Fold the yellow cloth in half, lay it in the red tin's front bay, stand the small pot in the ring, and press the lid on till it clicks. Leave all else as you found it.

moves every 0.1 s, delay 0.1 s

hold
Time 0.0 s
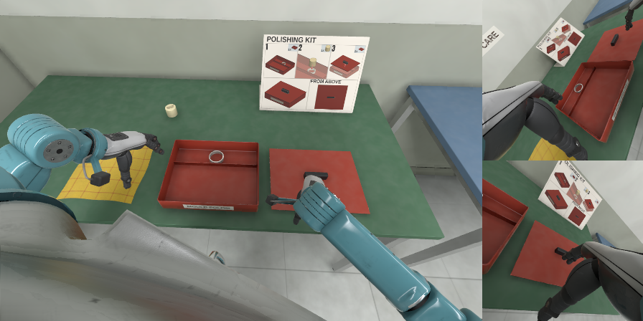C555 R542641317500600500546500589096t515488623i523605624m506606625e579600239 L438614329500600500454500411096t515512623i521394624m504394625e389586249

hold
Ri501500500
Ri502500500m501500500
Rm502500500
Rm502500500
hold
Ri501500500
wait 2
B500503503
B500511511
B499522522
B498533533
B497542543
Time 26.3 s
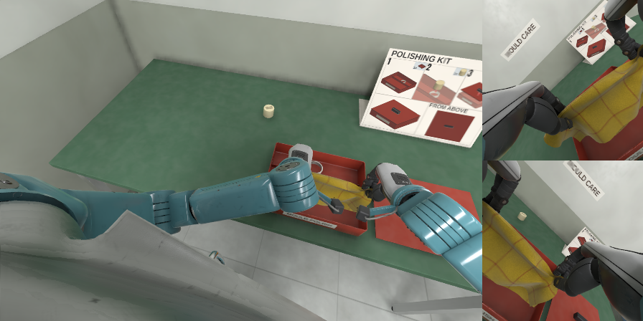C555 R578620315507597522528477593000t515540623i524552626m506559624e609587221 L535620329507597522471523407000t514464625i520450625m504451625e456605293

hold
hold
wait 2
R497503491 L497503490
R494508481499500500500 L493508481499500500500
R492517476496500501500 L492517477497500501500
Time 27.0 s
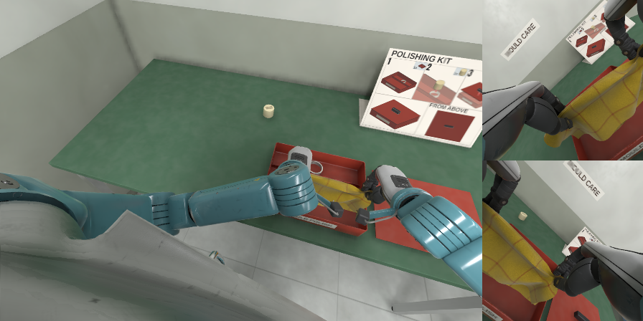C555 R577621313507597522528477593000t515540623i524552626m506559624e608587219 L534621326507598521471522407000t514464625i520450625m504451625e455606292

R493526478494500502500 L493525478494500502500e491505489
R495532485492500503500 L495532484492500503500
R498533493491500503500 L497533493491500503500
R501529505492500502500 L501530506492500502500
R505525516493500502500 L505525517493500501500
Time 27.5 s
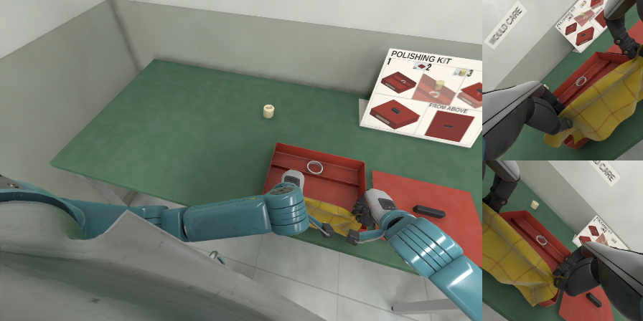C555 R575636305503600509529490595000t515540623i524552626m506559624e607590214 L531636318503600509471510405000t514464625i520450625m504451625e451608287

R507521524495500502500 L508521524495500501500
R508519527496500501500 L508518526496500501500
R508517527497500501500 L508517527497500501500
R508516527e492499524 L508516527498500501500
R509515527499500500500 L508515528499500500500
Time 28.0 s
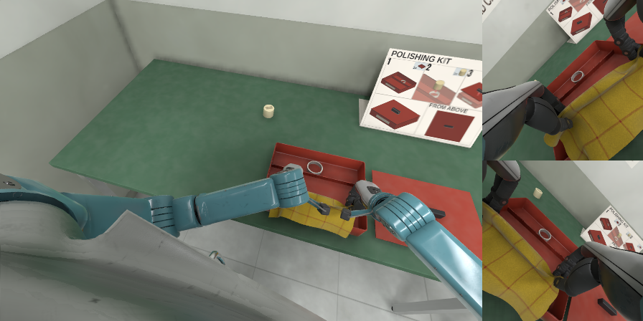C555 R578646317500600501529499596000t515540623i524552626m506559624e602591225 L535646330500600501471501404000t514464625i520450625m504451625e455606290

R509515527 L509514528
R508515527 L508515527e511491513
R507516526 L507516525500500500500
R507514522 L506515522
R506514518 L506514518
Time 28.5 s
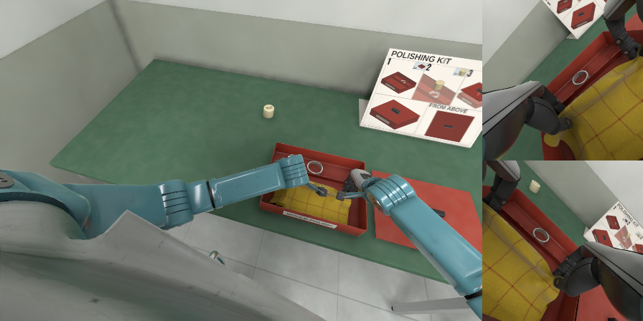C555 R583655331500600500529500596000t515540623i524552626m506559624e596591238 L539655344500600500471500404000t514464625i520450625m504451625e462602297

R505513516 L505513516
R504513515 L504513515
R504512512500500500500 L504511512
R503509509 L503509509
R502505505
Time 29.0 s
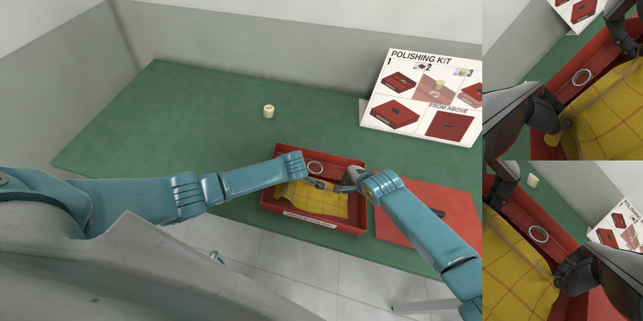C555 R585662339500600500529500596000t515540623i524552626m506559624e589590247 L541662352500600500471500404000t514464625i520450625m504451625e468599299

L500501501
R500500500
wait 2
Rt501501499i500498499m500501500 L500500500t502492497i501504498m501497499
R500499500t501492501i500509500m500506501 Lt501503499i501492500m500488500
Rt501486502i500515501m500509502 Lt501510500i500484501m500482501
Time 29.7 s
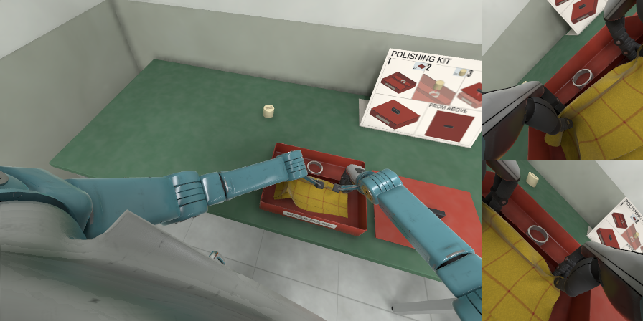C555 R585662340500600500529500596000t514540623i524552626m506559624e588589248 L542662353500600500471500404000t514463625i521449626m504451625e469599299

Rt500486502i500516500m500508501 L501499500t500513500i500482500m500484501
Rt500491501 Lt500510501i500487500
R500498500i500504499m500502500 L500498500t500504500i500495499
R500491500 L500490500i500499500
R500481500 L500480500
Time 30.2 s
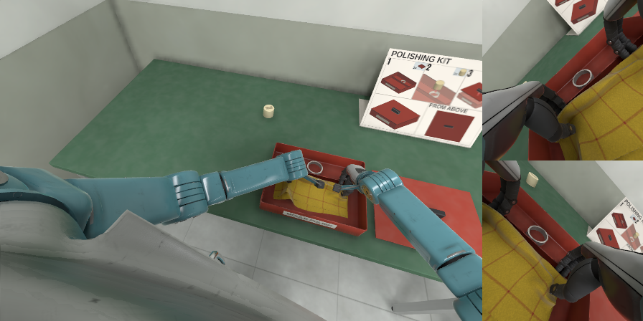C555 R585662340500600500529500596027t515526624i524568625m506568625e588589248 L542662353500600500471500404028t515475625i521431625m504432626e469598299

R500470500 L500468500
R501463499 L498461501
R503460496e521489493 L491459502500501500500
R506463489501500500500e524490488 L482462503502502499500e476500511
R514471477505501498500 L467473505505504497500
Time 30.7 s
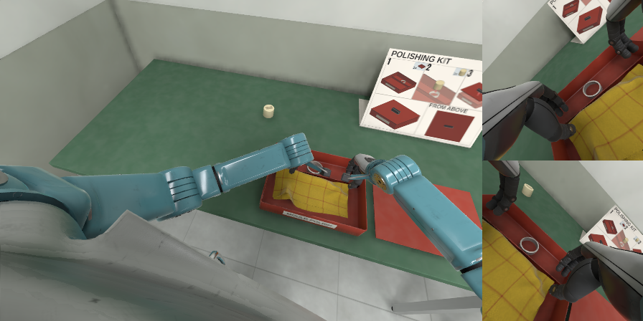C555 R586646339500600500529500596028t515525624i524568625m506568625e596586245 L540645353500600501470501404028t515475624i521432626m504431626e464598302

R520480466509503497500 L455484506509507496500
R524489458511503496500 L448492507510508496500
R525495456510503497500 L447496507510508496500
R526498457510503497500 L447498508509507496500
R526498457510503496500 L447498508509507495500e435485492
